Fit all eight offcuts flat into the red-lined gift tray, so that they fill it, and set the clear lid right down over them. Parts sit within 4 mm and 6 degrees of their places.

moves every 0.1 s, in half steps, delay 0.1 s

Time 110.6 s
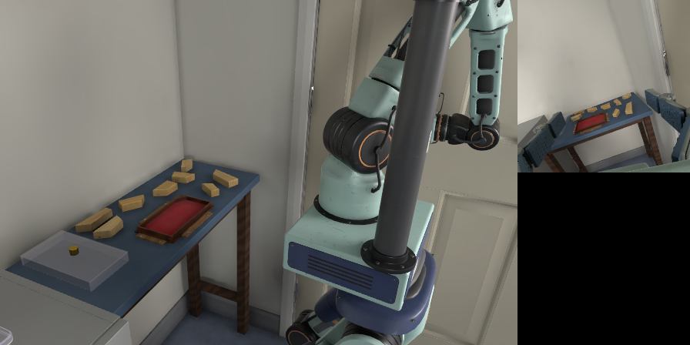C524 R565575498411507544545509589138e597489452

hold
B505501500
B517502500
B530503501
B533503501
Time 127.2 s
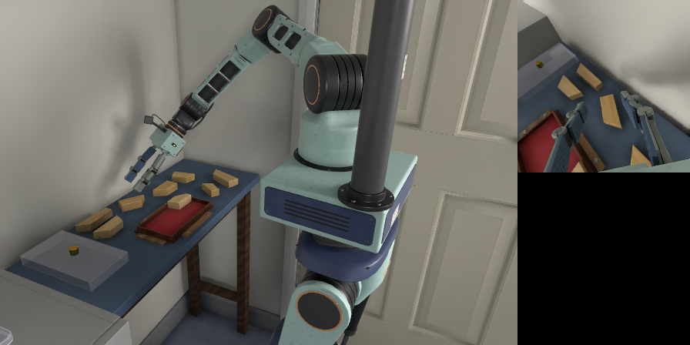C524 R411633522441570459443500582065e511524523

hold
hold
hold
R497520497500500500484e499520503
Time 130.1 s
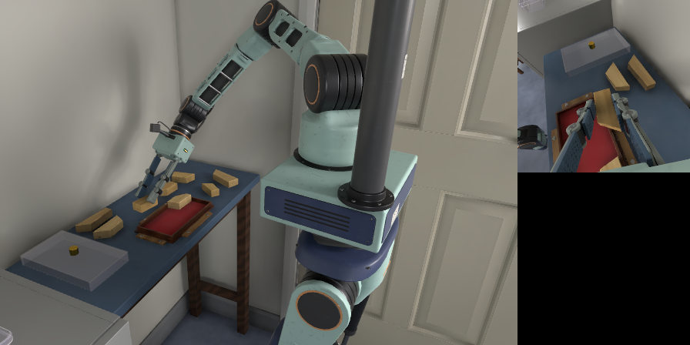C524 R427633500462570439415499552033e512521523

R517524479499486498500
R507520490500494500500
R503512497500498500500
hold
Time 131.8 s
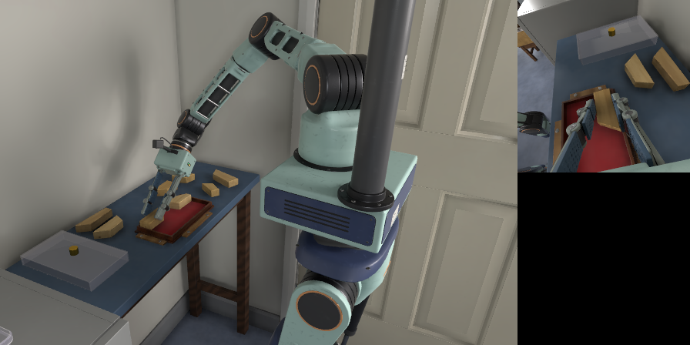C524 R430642494470570435409499541033e509528523

R497504499500500500500
R498502501
hold
R500500500
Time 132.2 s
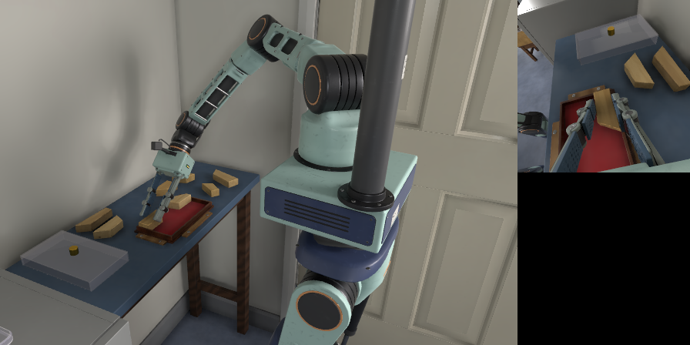C524 R430643494470570435409499541033e508529523

hold
R500500500500498500511
hold
R500500500500500500500
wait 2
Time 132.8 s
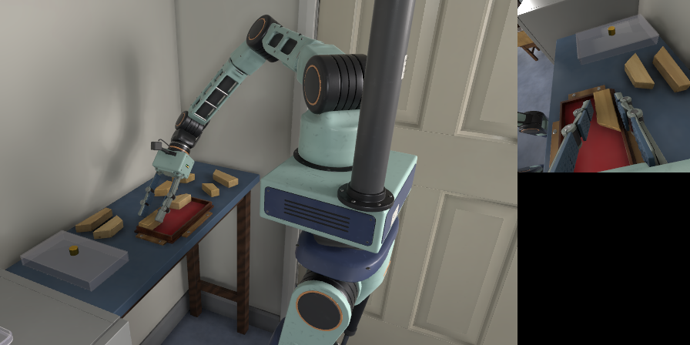C524 R430643494470570435409499541044e508530523

hold
R501482508500504500505
R503464521500512500510
R508458542500522500500
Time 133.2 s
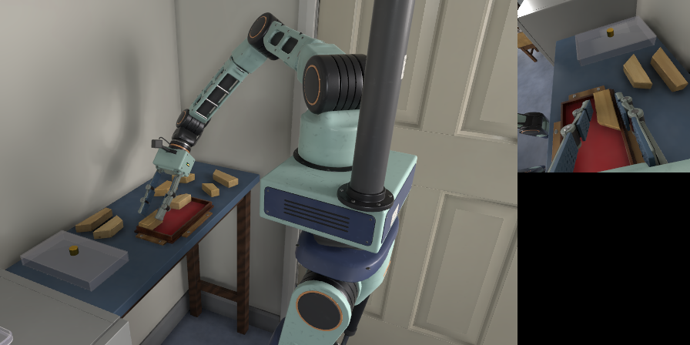C524 R430640495468570436410499543050e509528523

R511462561498532501505
R514468577498540501500
R514476586498544501504e568484511
R513484588498546501500e568490510
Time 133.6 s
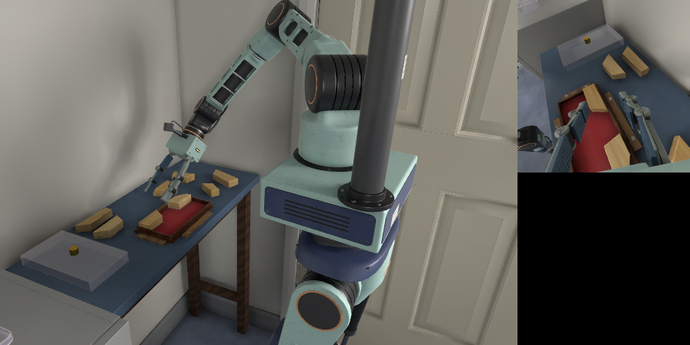C524 R432633510453569446424499565061e520520525

R514488586498546501503e562490506
R515492589500548500500e559494505
R514496586500546500500e554498503
R511498589501548502500e546502501
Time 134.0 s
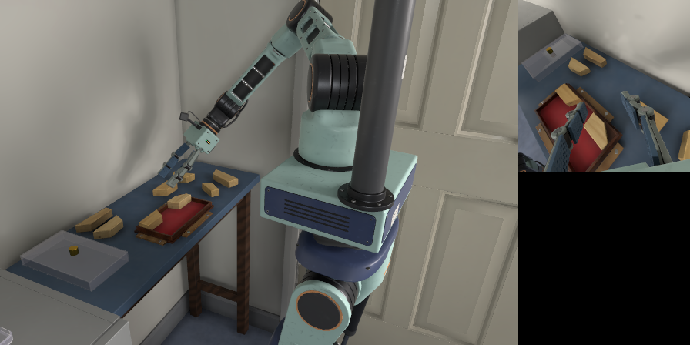C524 R435630529436569465452500588066e533519526

R512500587501548502500e542504501
R513502588500548500500e540510502
R513504588500548500500e536514502
R510506583501544502500e531518502
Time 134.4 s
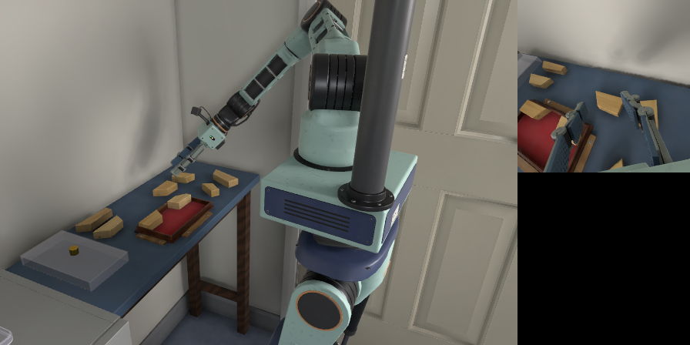C524 R438630548428568490486500599066e542519527

R510508572501538502500
R508510558500532500500
R505512546500526500500
R502510530500516500500
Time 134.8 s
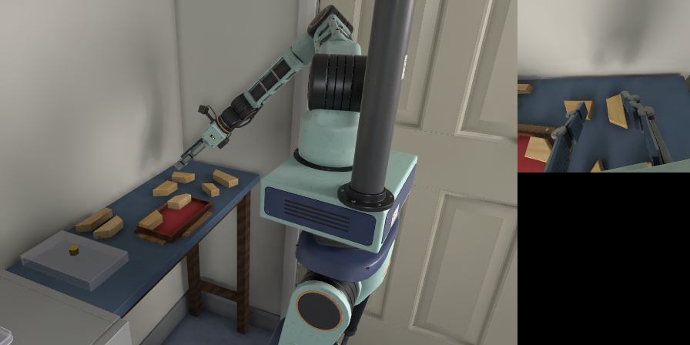C524 R440632563427568509513500599066e547523527

R503510516500510500500
R501506506
hold
hold
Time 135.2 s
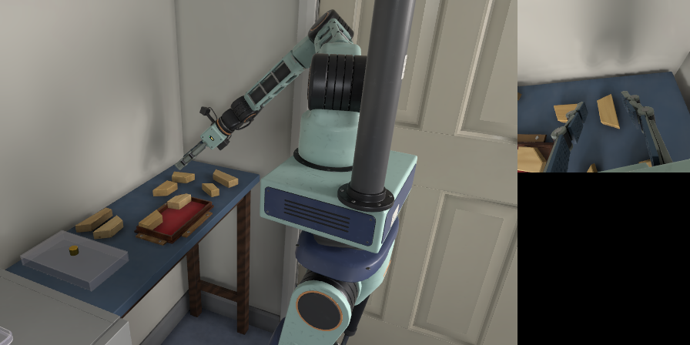C524 R440634566428568514519501598066e548526527

hold
R493518499502500499485
R487536499
R487544499501500497500
R494538501
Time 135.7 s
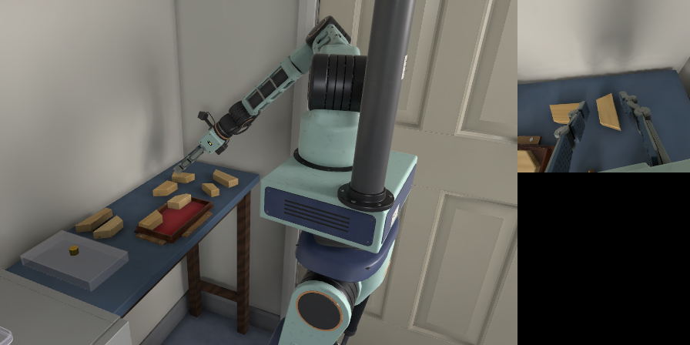C524 R438639566428568514519500598053e546530528

R497528499
R500518500
R501508502
R500502500
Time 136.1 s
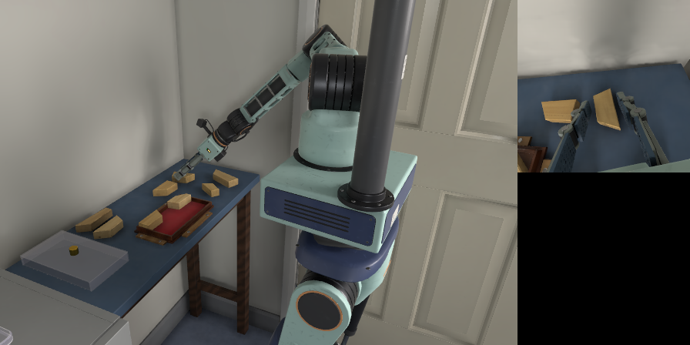C524 R438644567429569514519499598051e545535529

hold
R499500498500500500473
hold
R500500500
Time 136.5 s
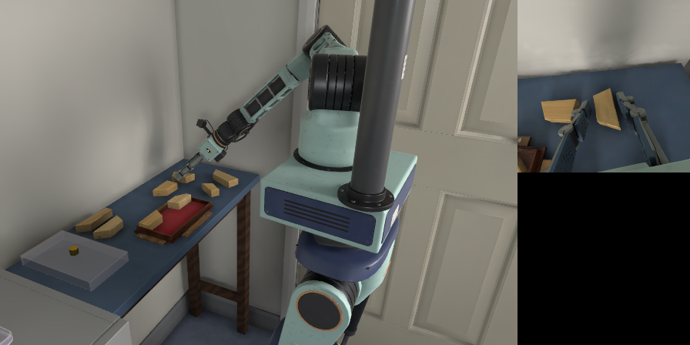C524 R438645566429569514519499598047e545535529

hold
hold
hold
hold
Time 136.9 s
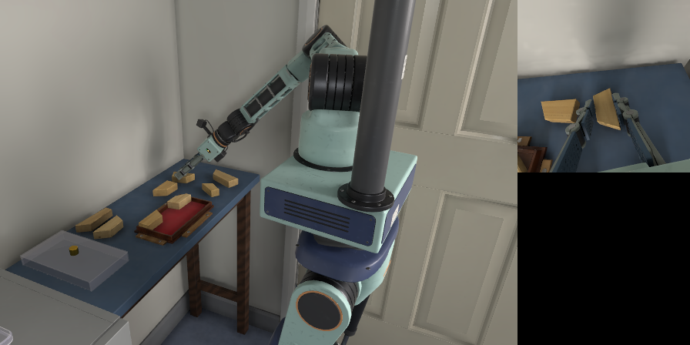C524 R438645566429569514519499598034e545535529

hold
R499480494499506498500
R500462485498514496500
R499458472499524492500
R497464458495534489500
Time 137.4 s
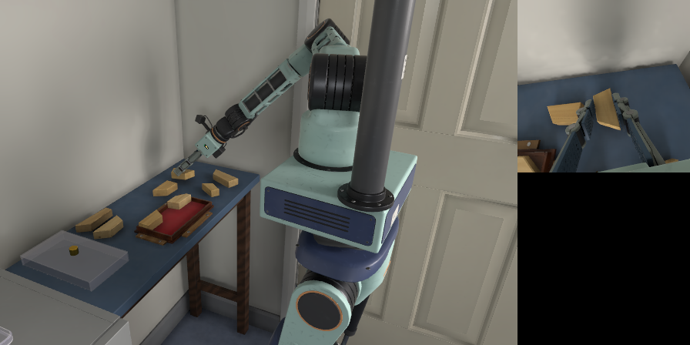C524 R438639564432570519527499596034e546531528

R497470449494542485500
R499474444494546485500
R498480440492548486500e458480499
R498484440491550489500e447486499
